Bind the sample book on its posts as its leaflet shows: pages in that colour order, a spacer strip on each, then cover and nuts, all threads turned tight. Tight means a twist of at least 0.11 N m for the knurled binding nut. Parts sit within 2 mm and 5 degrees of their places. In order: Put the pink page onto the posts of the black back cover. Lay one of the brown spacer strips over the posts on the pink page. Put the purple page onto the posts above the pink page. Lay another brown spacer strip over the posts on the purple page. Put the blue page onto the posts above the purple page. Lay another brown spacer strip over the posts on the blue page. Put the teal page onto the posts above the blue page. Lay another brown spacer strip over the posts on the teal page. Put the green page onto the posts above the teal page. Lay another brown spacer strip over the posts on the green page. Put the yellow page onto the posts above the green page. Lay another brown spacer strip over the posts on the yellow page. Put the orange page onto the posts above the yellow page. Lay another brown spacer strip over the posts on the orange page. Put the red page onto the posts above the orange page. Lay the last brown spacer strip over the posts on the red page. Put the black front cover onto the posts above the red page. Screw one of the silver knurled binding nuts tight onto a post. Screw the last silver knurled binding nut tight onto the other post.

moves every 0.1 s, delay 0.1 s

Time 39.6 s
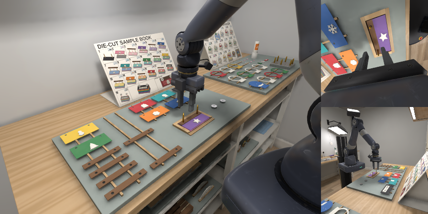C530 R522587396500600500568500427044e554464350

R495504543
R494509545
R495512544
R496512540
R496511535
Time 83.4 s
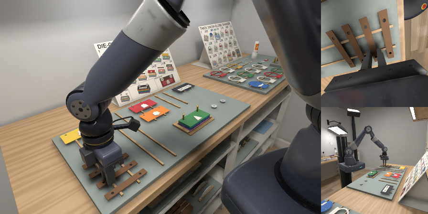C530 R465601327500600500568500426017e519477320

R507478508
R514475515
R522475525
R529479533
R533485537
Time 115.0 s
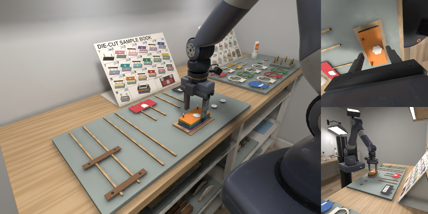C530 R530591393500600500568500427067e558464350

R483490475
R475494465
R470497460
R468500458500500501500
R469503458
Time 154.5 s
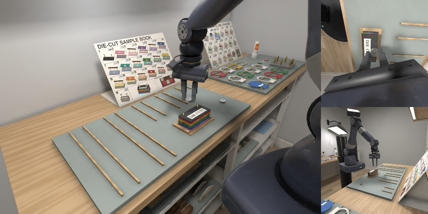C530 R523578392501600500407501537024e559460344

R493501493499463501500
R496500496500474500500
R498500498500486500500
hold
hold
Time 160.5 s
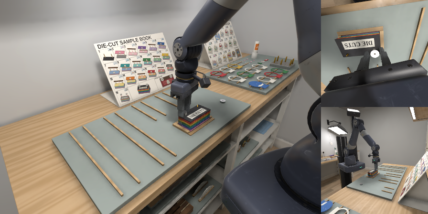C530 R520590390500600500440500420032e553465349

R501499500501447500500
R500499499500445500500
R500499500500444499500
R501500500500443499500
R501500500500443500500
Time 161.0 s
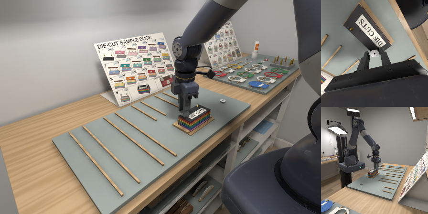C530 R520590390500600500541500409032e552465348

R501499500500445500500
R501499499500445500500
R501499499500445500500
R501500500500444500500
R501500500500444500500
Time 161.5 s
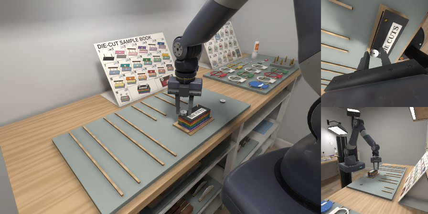C530 R520590390500600500600500491032e553465348

R500499500500444500500
R501499500500444500500
R501500500500444499500
R501500499500444499500
R500499499500444500500
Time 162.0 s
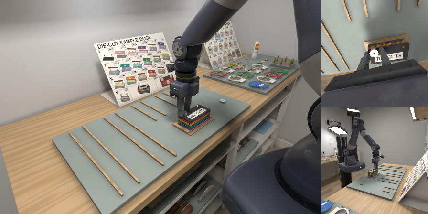C530 R520590390500600500557500582032e553465349

R501499500500444500500
R501500500500444500500
R501500500500444500500
R501499500500445500500
R501499500500444500500
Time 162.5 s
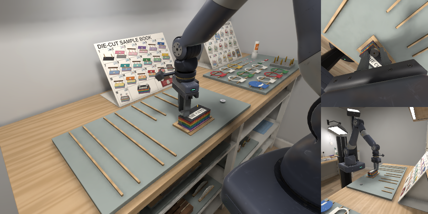C530 R520590390500600500456501590032e552465349

R500499500500444500500
R500499499500444500500
R501500499500444500500
R501500500500448500485
R501499500500468500500
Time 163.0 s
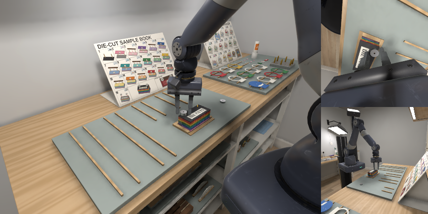C530 R520590390501600500400501507032e552465349

hold
hold
R501499500500504500500
R501500500500523500500
R501500500500544501500
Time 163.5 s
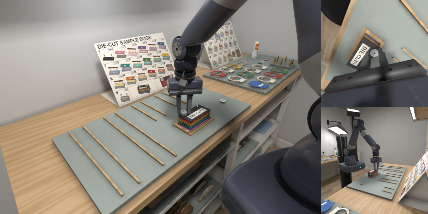C530 R519590390500600500400500495024e552465349

R501500499501554501500
R501500499500556500500
R501500500500555500500
R501500500500557500500
R501500500500557501500
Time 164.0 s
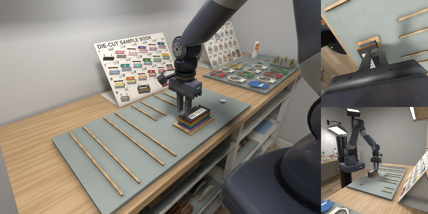C530 R520590390501600500443501582024e552465349

R501500500500556501500
R500500500500556500500
R500500500500555500500
R500500500501556500500
R501500500501556500500
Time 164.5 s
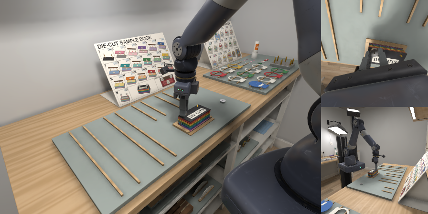C530 R520590390500600499544500590024e552465349

R501500500500555501500
R501500501500555501500
R501500501500556500500
R501500500500555500500
R501500500500556500500
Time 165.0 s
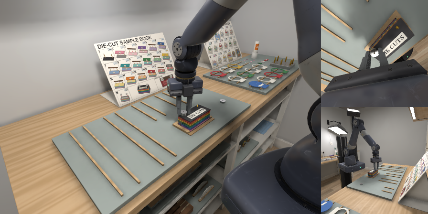C530 R519590390500600499599500517024e552465349

R501500501500556500500
R501500501500556500500
R502500500501555500500
R502500500501556500500
R502500500500556500500
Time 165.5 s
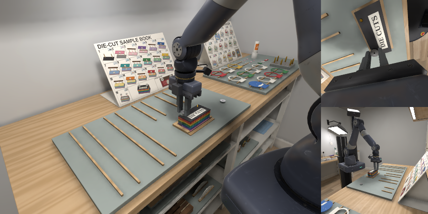C530 R519590390500600500555500416024e552465349

R502500500500556500500
R502500500500555500500
R502500500500555500500
R502500500500553500500
R502500500500533500500
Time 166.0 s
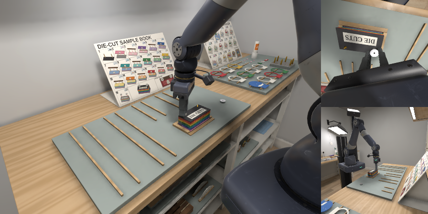C530 R519590390500600500455500411024e552465349

hold
hold
R502500500500500500500
R502500500500500500510
R502500500500500500508
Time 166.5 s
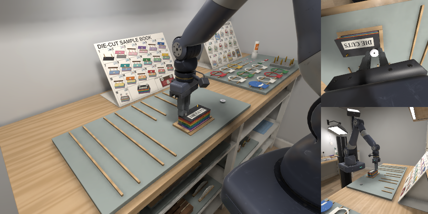C530 R519590390500600500438500421024e552465349

hold
hold
R500499499500495500500
R500499499500476500500
R501499500501456500500
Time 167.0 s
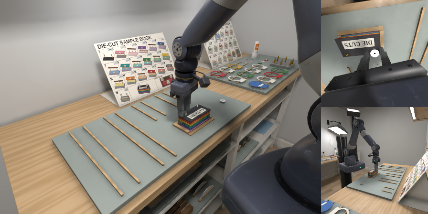C530 R519590390500600500444500417032e552465349

R501500500501446500500
R501500500500444500500
R501499500500445500500
R501499500500445500500
R501499499500445500500
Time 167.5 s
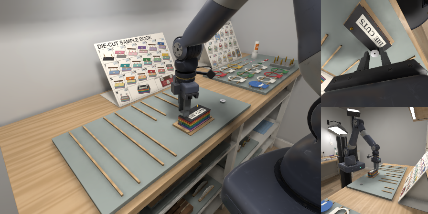C530 R520590390500600500531500405032e553465349

R501500499500444499500
R501500500500444499500
R500499500500444500500
R500499500500444500500
R501500499500445500500
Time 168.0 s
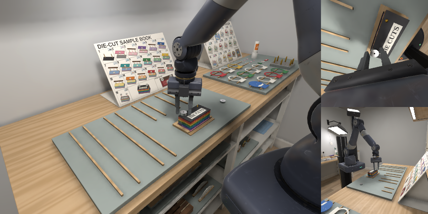C530 R519590390500600500600500491032e552465349

R501500499500444500500
R501499500500445500500
R501499500500445500500
R501499500500443500500
R501500500500444500500
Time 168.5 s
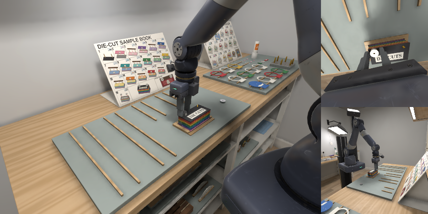C530 R520590390500600500565500576032e553465349

R501500500500444500500
R501499500501445499500
R501499499501444500500
R500499499500444500500
R501500500500444500500
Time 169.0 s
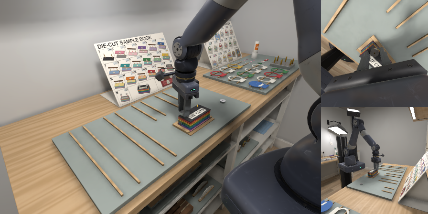C530 R520590390500600500456500590032e553465349

R501500500500445500500
R501499500500444500500
R500499500500444500500
R501500500501448500485
R501500499501468500500
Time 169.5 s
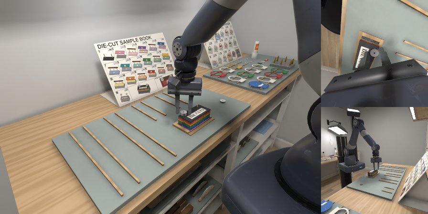C530 R519590390500600500401500516032e552465349

R501499499500489500500
hold
R501499500500504500500
R501499500500523500500
R501500500500544500500
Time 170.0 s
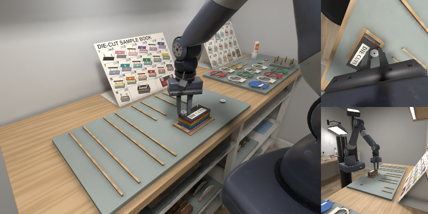C530 R519590390500600500400500495024e552465349

R501500499500554500500
R501499499500556500500
R501499499500556501500
R501500500500556501500
R501500500500556501500
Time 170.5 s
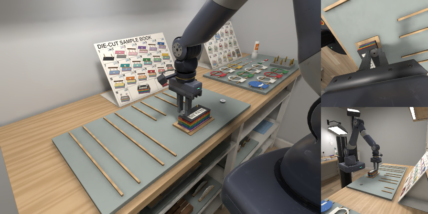C530 R520590390500600500434500575024e552465349

R500500500500556500500
R500499500500556500500
R500499500500556501500
R501499500500556501500
R501499500501556500500
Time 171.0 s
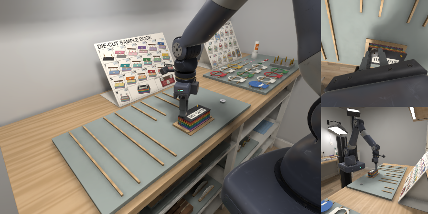C530 R520590390500600499543500590024e552465349

R501500500501556500500
R501500501500555501500
R501499501500556501500
R501499501500556500500
R501500501500556500500
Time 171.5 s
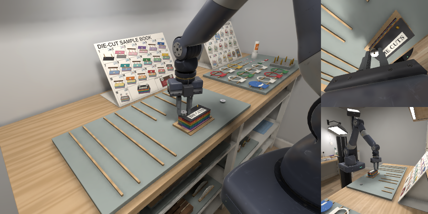C530 R519590390500600499600500507024e552465349

R501500500501556500500
R501500500501555500500
R501500501500555500500
R502500501500556500500
R502500500500556500500
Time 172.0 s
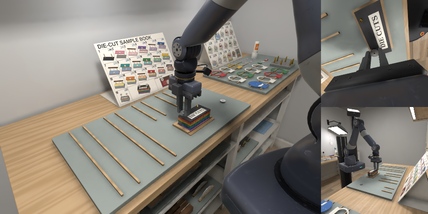C530 R519590390500600499555500417024e552465349

R502500500501557500500
R502500500501556500500
R502500500500556500500
R502500500500552500500
R502500500500532500500
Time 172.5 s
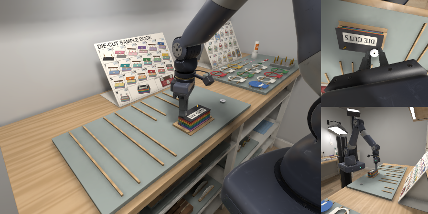C530 R519590390500600500463500407024e552465349

hold
hold
R502499500501500500500
hold
R501500500
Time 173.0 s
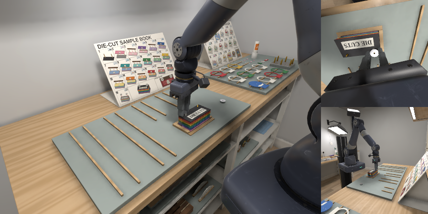C530 R519590390500600500438500421024e552465349

R501500500500499500510
R501500500500499500508
hold
hold
R501499500500496500500
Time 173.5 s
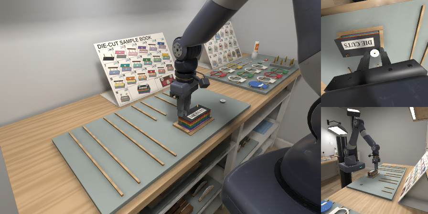C530 R519590390500600500438500421032e552465349

R501499500500477500500
R501499500500456500500
R501499499500446500500
R501499499500444500500
R501500499500444500500
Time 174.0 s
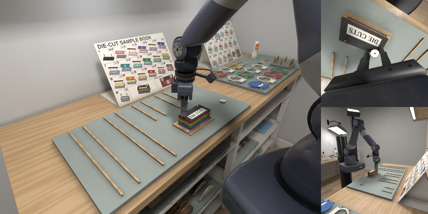C530 R520590390500600500490500401032e552465349

R501500500500444500500
R501500500500444500500
R500499500501445500500
R500499500501444500500
R501499499500445500500
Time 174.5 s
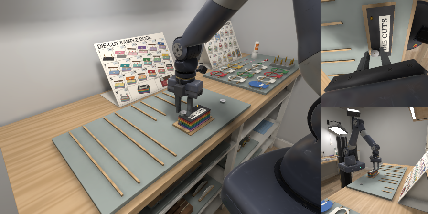C530 R519590390500600500587500451032e552465349

R501500500500445500500
R501500500500444500500
R501499500500444499500
R501499499500444499500
R501500499500445500500
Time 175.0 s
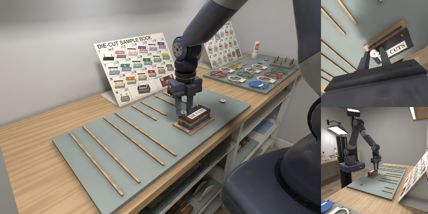C530 R520590390500600500585500552032e552465349

R501500500500445500500
R501499500500444500500
R501499500500444500500
R501499500500445500500
R500500500500444500500
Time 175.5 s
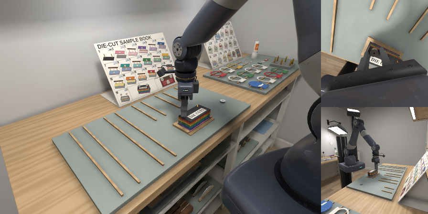C530 R520590390500600500497500600032e552465349

R500500499501444500500
R501499499501444500500
R501499500500444500500
R501499500500444500500
R501500500500445500500
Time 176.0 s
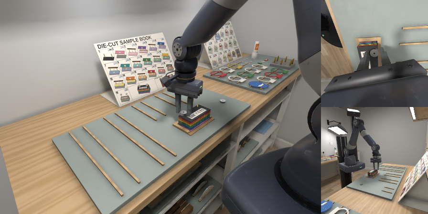C530 R519590390500600500411500546032e552465349

R501500500500449500485
R501499500500467500500
hold
hold
R501499499500504500500
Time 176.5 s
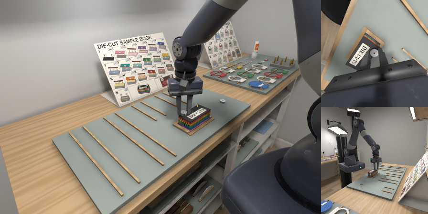C530 R520590390500600500401500488024e552465349

R501500499500523500500
R501500499500544500504
R501500499500554500500
R501500499500556500500
R501500500500556500500
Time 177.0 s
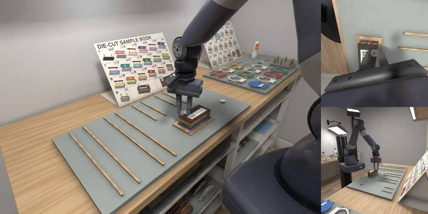C530 R520590390500600500414500551024e552465349

R500500500500555500500
R500500500500557501500
R500500500500556501500
R501500500500556500500
R501500500500556500500
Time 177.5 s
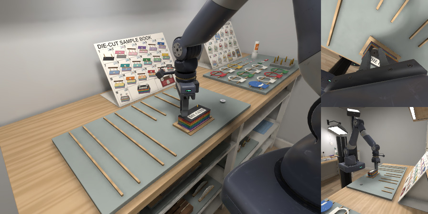C530 R520590390500600500503500600024e552465349

R501500500500556501500
R501500500500556501500
R501500501500556500500
R501500501500555500500
R501500501500555500500
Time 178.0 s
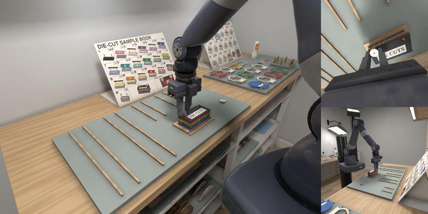C530 R519590390500600499588500547024e552465349

R501500501500556500500
R501500501500556500500
R501500501501556500500
R502500501501556500500
R502500501500556501500
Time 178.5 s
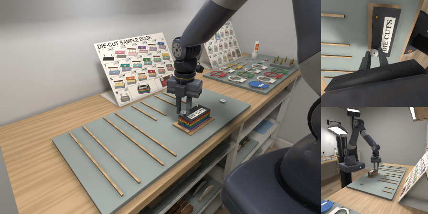C530 R519590390500600500584500446024e552465349

R502500501500556501500
R502500501500556500500
R502500501501556499500
R502500500501556500500
R502500500500557500500
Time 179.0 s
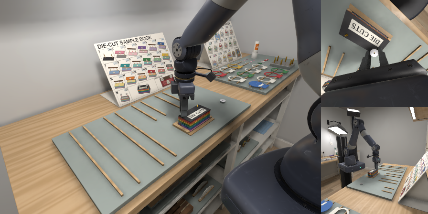C530 R519590390500600500495500400024e552465349

R502500500500552500500
R502500500500532500500
R502500500500511500500
hold
hold
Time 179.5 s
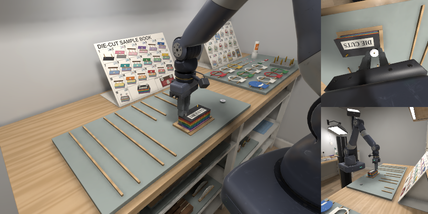C530 R519590390500600500438500421024e552465349

R502500500500500500510
R502500500500500500508
hold
hold
R501499499500496500500
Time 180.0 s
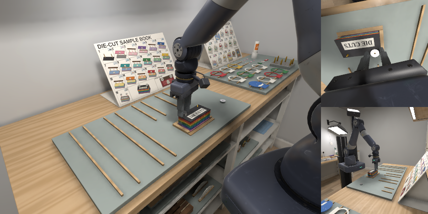C530 R520590390500600500438500421032e552465349

R501499499500476500500
R500499500500455500500
R500499500500445500500
R501499500501443500500
R501500499501444500500
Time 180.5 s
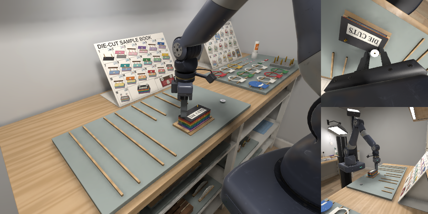C530 R519590390500600500501500400032e552465349

R501500499500444500500
R501499500500443499500
R501499500500443500500
R500499500500444500500
R501500500500444500500
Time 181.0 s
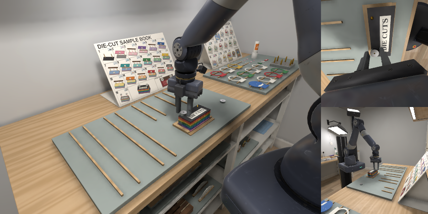C530 R520590390500600500583500444032e552465349

R501500500500444500500
R501500499500443500500
R501499499500444500500
R501499500500444500500
R501499500501444500500
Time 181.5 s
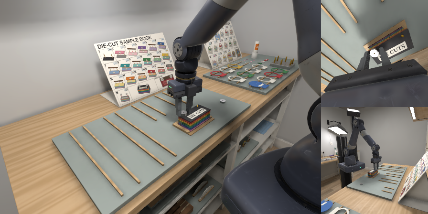C530 R520590390500600500584501554032e552465349

R500500500501443499500
R500499500500444499500
R501499500500443500500
R502500499500444500500
R501500499500444500500
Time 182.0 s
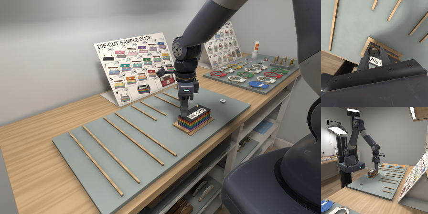C530 R520590390500600500492500600032e552465349

R500499500500443500500
R501499500500448500482
R501500500500468500500
R501500500500488500500
hold
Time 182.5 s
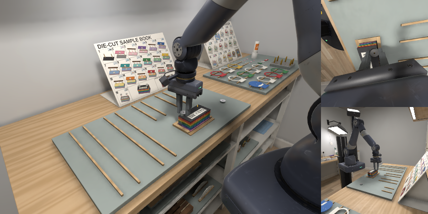C530 R520590390500600499422500562024e552465349

R501500500501504500500
R501500500501522500500
R501501500500541500500
R501501500500550501500
R500501500500552501500
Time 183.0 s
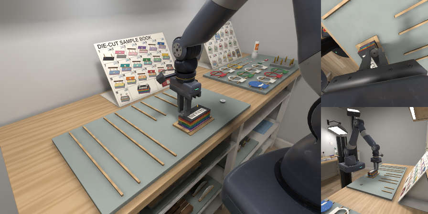C530 R520590390500600500445500583024e552465349

R500501500500553500500
R500501500500552500500
R501501500500552501500
R501501500500552501500
R501501500500552500500
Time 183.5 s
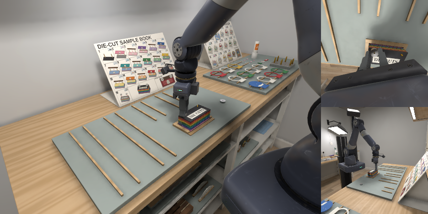C530 R520590390500600500547500588024e552465349

R501501500500552500500
R501501500500553500500
R501501501500552500500
R501501501500552500500
R501501501500552501500
